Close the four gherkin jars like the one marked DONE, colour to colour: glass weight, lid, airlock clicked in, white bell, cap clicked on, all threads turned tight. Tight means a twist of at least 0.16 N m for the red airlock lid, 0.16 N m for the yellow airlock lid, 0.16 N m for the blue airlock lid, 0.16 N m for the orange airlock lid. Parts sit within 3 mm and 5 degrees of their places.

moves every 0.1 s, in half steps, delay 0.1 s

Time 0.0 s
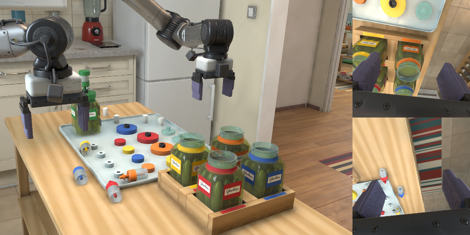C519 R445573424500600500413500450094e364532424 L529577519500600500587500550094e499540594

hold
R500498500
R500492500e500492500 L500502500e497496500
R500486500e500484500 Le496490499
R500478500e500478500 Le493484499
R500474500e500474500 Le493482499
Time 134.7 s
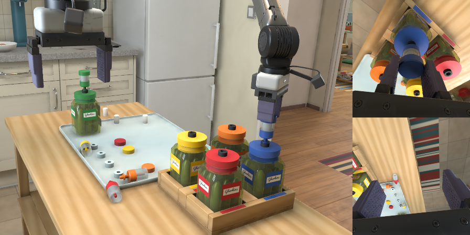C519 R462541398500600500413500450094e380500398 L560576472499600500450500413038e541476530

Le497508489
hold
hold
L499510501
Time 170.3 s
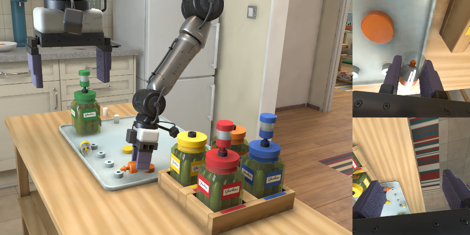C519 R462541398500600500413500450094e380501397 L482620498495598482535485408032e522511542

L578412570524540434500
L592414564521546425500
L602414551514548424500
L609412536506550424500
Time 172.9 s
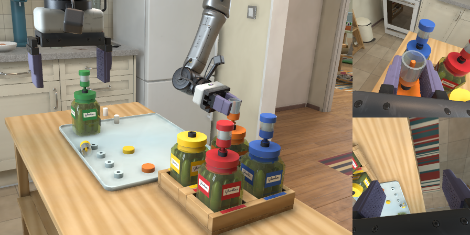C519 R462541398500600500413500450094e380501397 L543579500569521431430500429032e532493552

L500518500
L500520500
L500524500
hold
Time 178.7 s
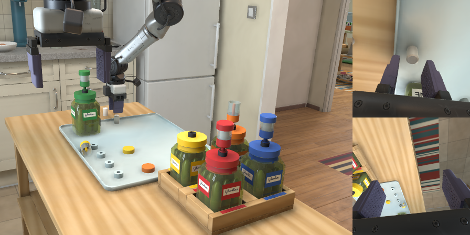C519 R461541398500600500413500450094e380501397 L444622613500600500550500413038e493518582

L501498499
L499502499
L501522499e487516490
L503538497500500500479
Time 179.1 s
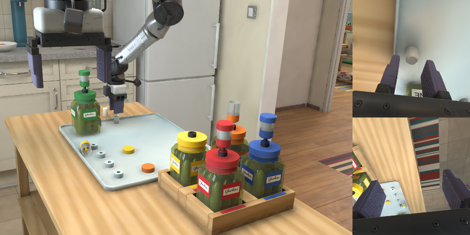C519 R462541398500600500413500450094e380501397 L444623613500600500550500413038e492519581

L499532496
L500514500
L501504501
hold
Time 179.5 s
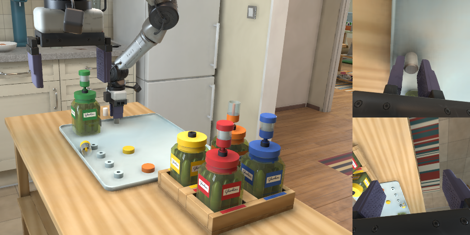C519 R462541398500600500413500450094e380501397 L444627612500600500550500413021e489521580

hold
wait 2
L504478493
L514454483
L541440459
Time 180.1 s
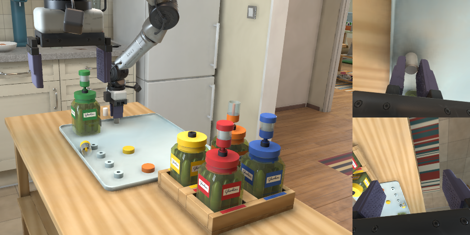C519 R461541398500600500413500450094e380501397 L445623611500600500550500413021e494518580

L562440432e592444479
L577442413e596436472
L581442405e592428473
L584444405e584422476
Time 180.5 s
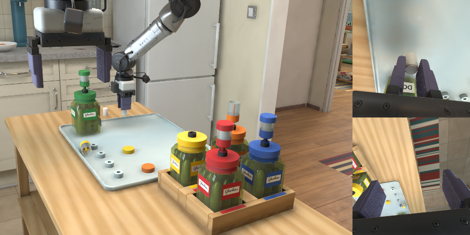C519 R461541398500600500413500450094e380501397 L460610594500600501550501413021e513505576

L584444405e572420479
L582446404e564416482
L585448404e554416486
L585448404e545416489
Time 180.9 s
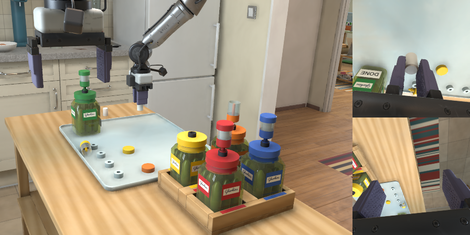C519 R462541398500600500413500450094e380501397 L475600577500600501550501413021e527488572

L584448405
L584448405
L584450405
L585452404
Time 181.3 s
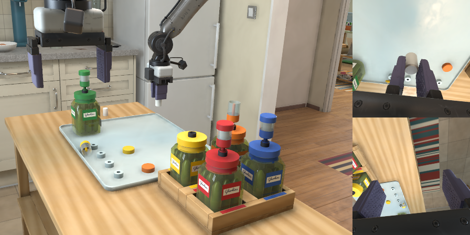C519 R462541398500600500413500450094e380501397 L493589557500600500550500413021e533471571

L584452403
L585452404
L584452405
L585452404
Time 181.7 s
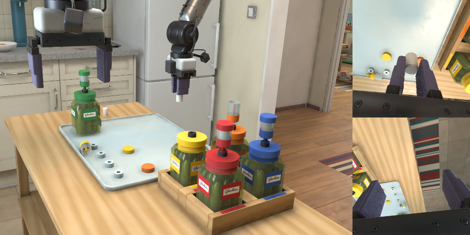C519 R462541398500600500413500450094e380501397 L510579537500600500550500413021e534462572

L585454404
L585456404
L584458403
L581462405
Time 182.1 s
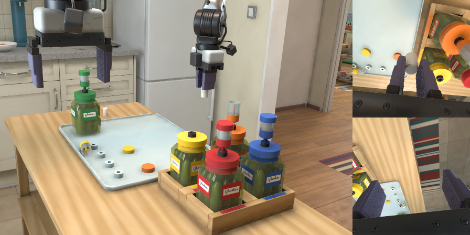C519 R462541398500600500413500450094e380501397 L530568514500600500550500413021e535462569

L577468413
L555488437
L530508465e510512470
L510514487
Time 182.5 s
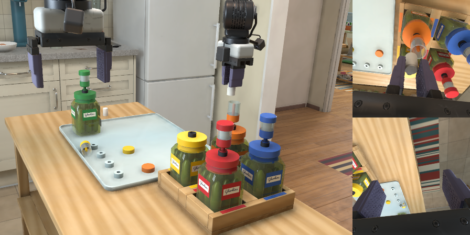C519 R462541398500600500413500450094e380501397 L542565501500600500550500413021e538465561

hold
hold
hold
L500516500
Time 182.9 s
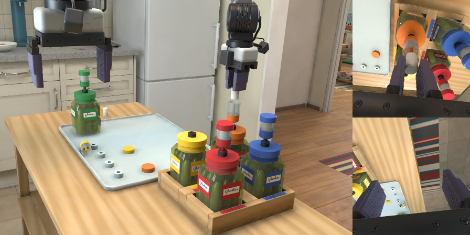C519 R462541398500600500413500450094e380501397 L543566500500600500550500413021e538465561

L500530500
L499538501
L501534501
L501524501
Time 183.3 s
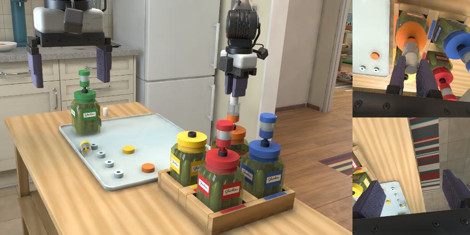C519 R462541398500600500413500450094e380501397 L543573500500600500550500413021e539469558

L500512500500500500510
L500504500500500500508
hold
hold
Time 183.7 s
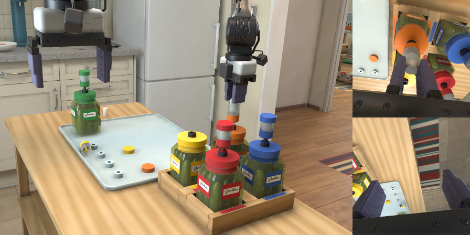C519 R462541398500600500413500450094e380501397 L543574500500600500550500413021e539470557

hold
hold
hold
hold
